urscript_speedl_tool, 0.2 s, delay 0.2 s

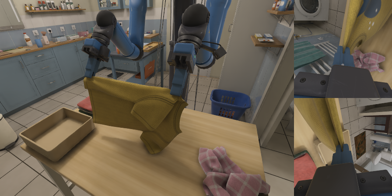R -227 201 505, -30 76 -57, -35 -65 -68, 4. L 74 202 351, -30 77 -57, 35 64 68, 4. Base. Camera 1284, -3 53 85, 100 5 0

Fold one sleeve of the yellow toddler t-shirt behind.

speedl(in_tool([0.000, -0.125, 0.013, 0.00, 0.00, 0.00]), a=5) # right
rq_move(255) # right
speedl(in_tool([0.001, 0.124, 0.013, 0.00, 0.00, 0.00]), a=5) # left
rq_move(255) # left
set_base([0.000, 0.000, 0.00])
